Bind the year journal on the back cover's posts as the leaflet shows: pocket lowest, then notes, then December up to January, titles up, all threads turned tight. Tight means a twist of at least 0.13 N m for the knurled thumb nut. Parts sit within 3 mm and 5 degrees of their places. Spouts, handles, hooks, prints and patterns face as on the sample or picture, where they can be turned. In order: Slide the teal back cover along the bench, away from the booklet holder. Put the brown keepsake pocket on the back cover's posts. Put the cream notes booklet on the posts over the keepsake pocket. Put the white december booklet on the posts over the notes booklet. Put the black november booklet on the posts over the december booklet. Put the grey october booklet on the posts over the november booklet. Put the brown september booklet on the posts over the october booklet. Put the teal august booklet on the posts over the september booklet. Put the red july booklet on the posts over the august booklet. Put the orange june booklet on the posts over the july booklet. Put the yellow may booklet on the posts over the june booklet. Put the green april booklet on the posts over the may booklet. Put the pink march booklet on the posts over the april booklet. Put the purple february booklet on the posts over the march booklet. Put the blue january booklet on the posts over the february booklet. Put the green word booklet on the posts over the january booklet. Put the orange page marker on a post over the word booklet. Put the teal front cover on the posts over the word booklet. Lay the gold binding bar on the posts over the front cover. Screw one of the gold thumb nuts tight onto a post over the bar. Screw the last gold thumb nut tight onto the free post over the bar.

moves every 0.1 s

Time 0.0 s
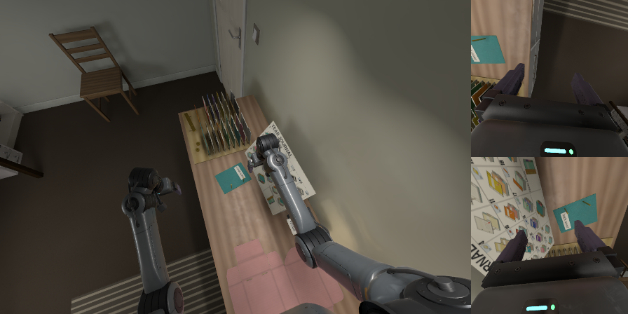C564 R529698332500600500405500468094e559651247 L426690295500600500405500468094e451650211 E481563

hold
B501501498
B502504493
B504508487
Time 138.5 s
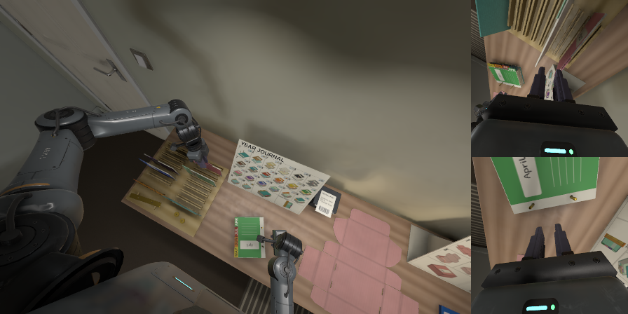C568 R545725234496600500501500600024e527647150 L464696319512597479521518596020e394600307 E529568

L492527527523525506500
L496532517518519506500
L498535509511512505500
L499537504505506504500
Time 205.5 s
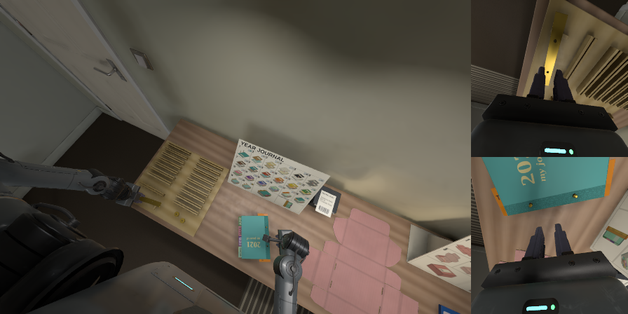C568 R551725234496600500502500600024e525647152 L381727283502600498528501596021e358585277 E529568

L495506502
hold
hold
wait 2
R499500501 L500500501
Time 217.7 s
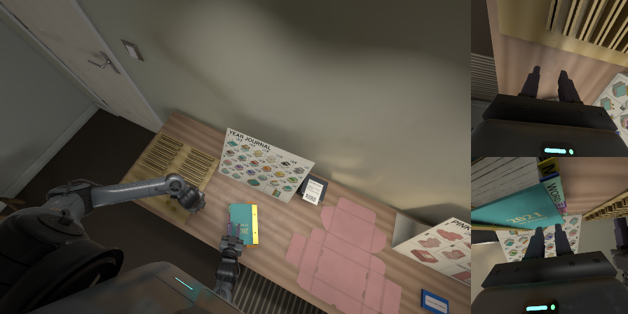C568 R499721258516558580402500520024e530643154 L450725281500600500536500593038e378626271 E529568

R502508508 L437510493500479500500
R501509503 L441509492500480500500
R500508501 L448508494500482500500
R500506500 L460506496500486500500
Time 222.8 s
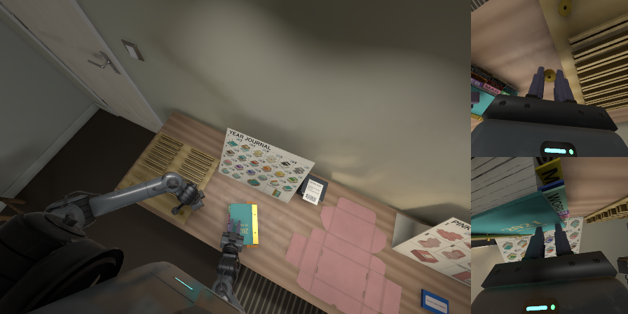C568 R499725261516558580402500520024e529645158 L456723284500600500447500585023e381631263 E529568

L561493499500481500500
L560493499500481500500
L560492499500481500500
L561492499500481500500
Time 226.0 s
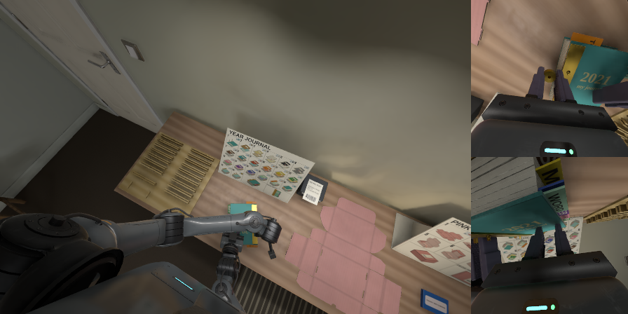C568 R499725261516558580402500520024e529645158 L530727251500600500400500501023e445647253 E529568

hold
L500496500
L499492500500499500500
L497489500
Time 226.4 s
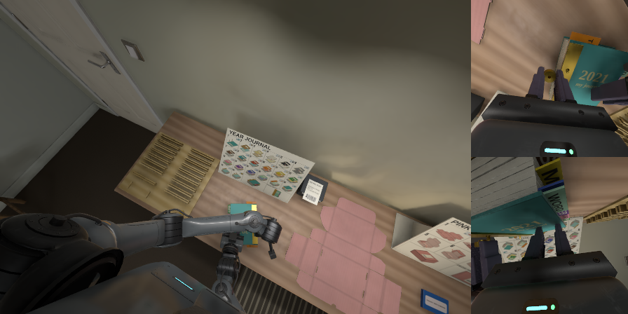C568 R499725261516558580402500520024e530645158 L530725251500600500400500500023e445647253 E529568

L493489500500498500500
L486493502500496500500
L481498503500494500500
L483500502500495500500
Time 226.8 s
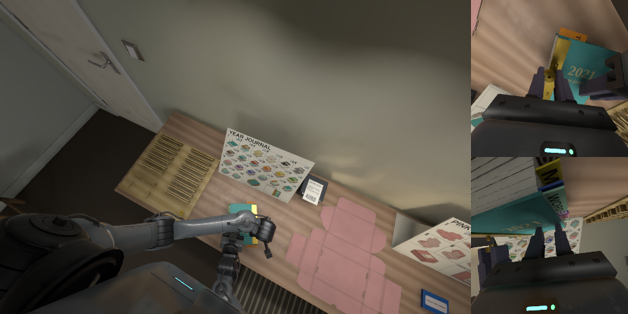C568 R499725261516558580402500520024e530645158 L524722252500600500400500494023e438649250 E529568

L488500502500497501500
L495500501500498501500
L499500500
hold
hold
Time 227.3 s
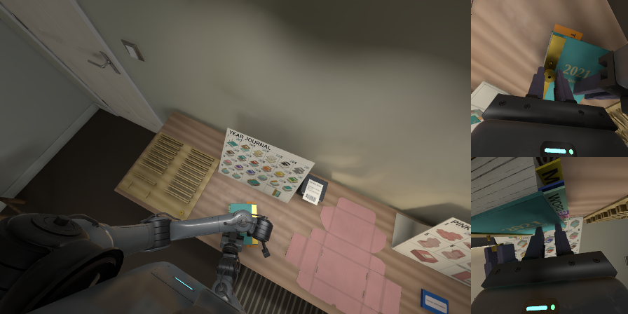C568 R499725261516558580402500520024e530645158 L522722252499600500400499492023e435649250 E529568

L500501495
L501502490
L501503489
L501502492
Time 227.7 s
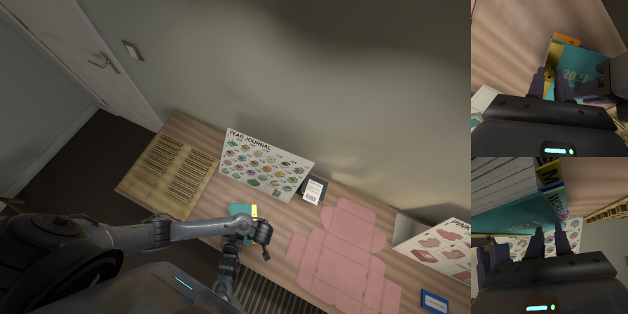C568 R499725261516558580402500520024e530645158 L522723249500600500400500492023e436649250 E529568

L500502496
L500503499
L500505500
L500506500500504499500
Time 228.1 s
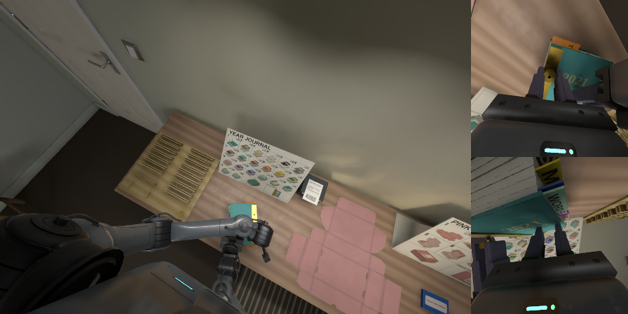C568 R499725261516558580402500520024e530645158 L522725248499600500400499492023e436649250 E529568

L500504499500525499500
L501503500500547500500e511498517
L501503500500556500500
L501503500500558500500
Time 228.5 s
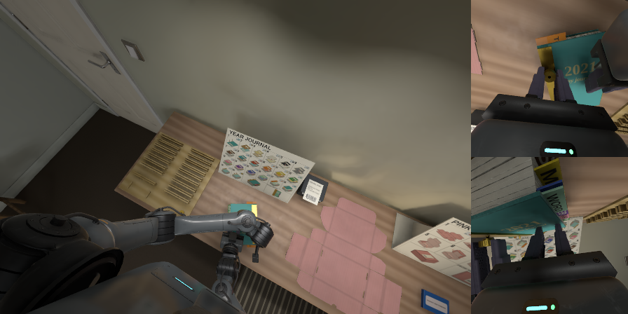C568 R499725261516558580402500520024e530645158 L522725248500600500412500548023e439648256 E529568

L501503499500559500500e518492529
L501503499500559500500
L501503499500558500500
L501503499500558500500
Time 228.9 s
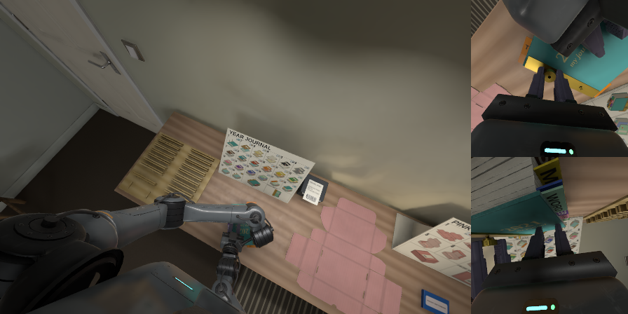C568 R499725261516558580402500520024e530645158 L522725248500600500482500598023e447644267 E529568

L501503499500559500500e522483531
L501503499500559500500
L501503499500558500500
L501503498500558499500
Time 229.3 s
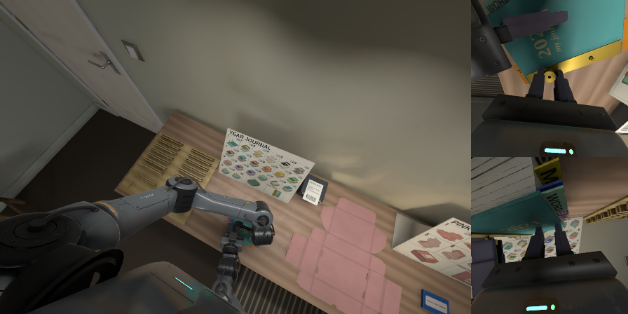C568 R499725261516558580402500520024e530645158 L522725248500600500564500577023e455637279 E529568

L501503498500559499500
L501504498500559500500
L501504498500559500500
L500504498500558499500
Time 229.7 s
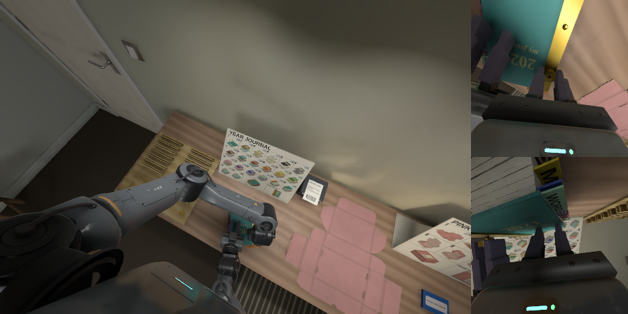C568 R499725261516558580402500520024e530645158 L522725248500600500600500498023e464629287 E529568

L500504498500558499500
L500504498500559500500
L500504498500559500500e523478507
L500504498500558499500e523478505
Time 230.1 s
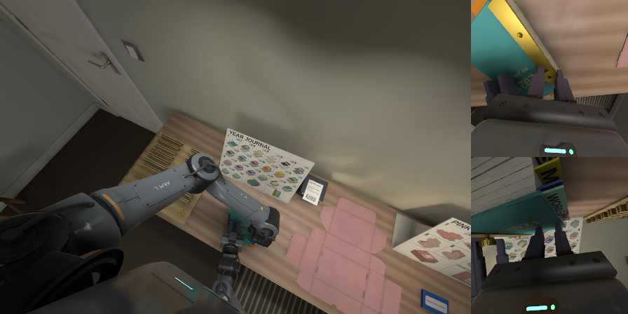C568 R499725261516558580402500520024e529645158 L522725248500600500562500422023e473620291 E529568

L499504498499558500500e521480503
L499504499500559500500e513488500
L499504499500559500500e504497499
L499504499499558500500e498503499
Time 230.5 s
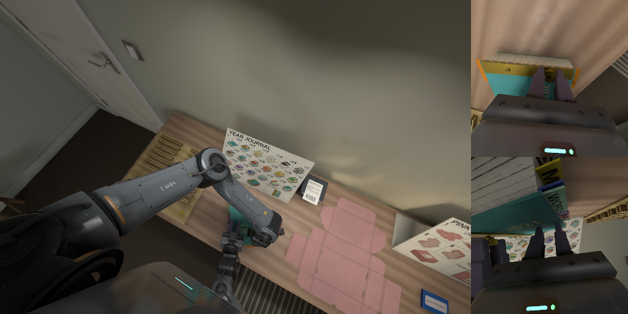C568 R499725261516558580402500520024e529645158 L522725248500600500479500402023e479614292 E529568

L499504499499559500500e498503499
L499504499500559500500e499502499
L499504499500558500500e502500499
L499504500500554500500e502500499
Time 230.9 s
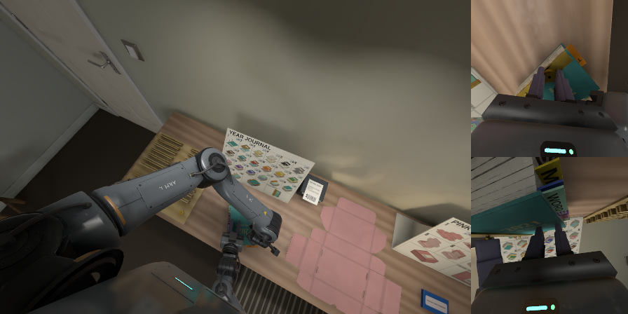C568 R499725261516558580402500520024e530645158 L522725248500600500411500455023e479614292 E529568

L499504500500534500500e500501498
L500504500500512500500e499502498
hold
L500504500500501500500
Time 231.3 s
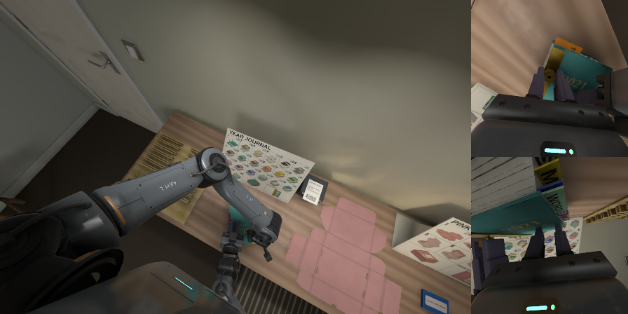C568 R499725261516558580402500520024e530645158 L522725248500600500401500483023e479614292 E529568

hold
hold
L500504500500500500510
hold
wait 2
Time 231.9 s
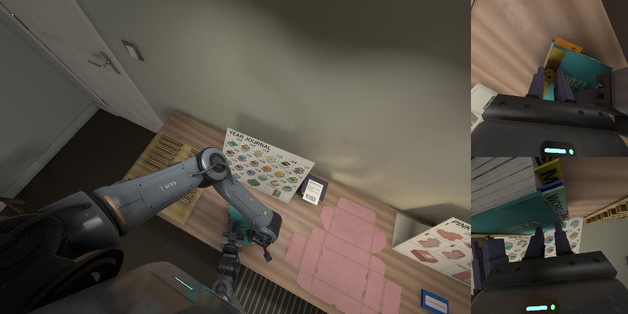C568 R499725261516558580402500520024e530645158 L522725248500600500401500484027e479613292 E529568

hold
hold
L500500499500496500500
L500500499500475500500
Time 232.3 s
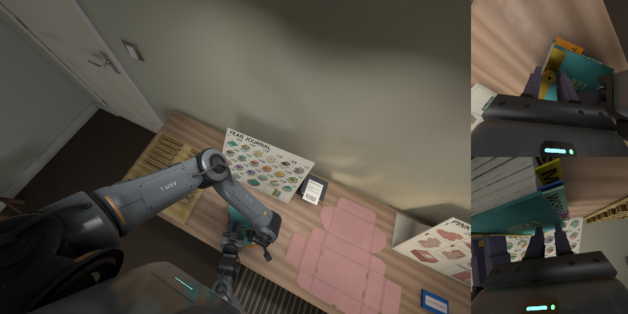C568 R499725261516558580402500520024e530645158 L522726248500600500402500481033e479614292 E529568

L500500500500453500500
L499500501500444500500
L500500500500443500500
L500500500500443500500
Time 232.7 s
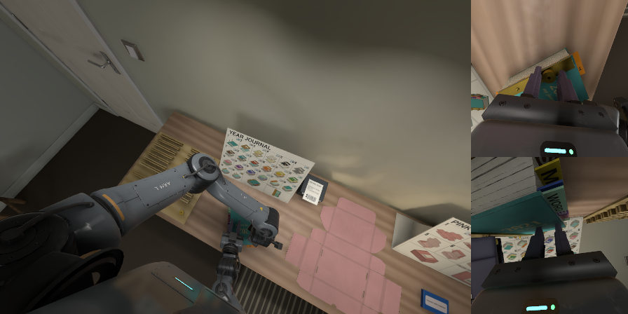C568 R499725261516558580402500520024e530645158 L522726248500600500444500417033e471622290 E529568

L500500500500442500500
L500500500500442500500
L500500500500443500500e479521486
L500500500500443500500
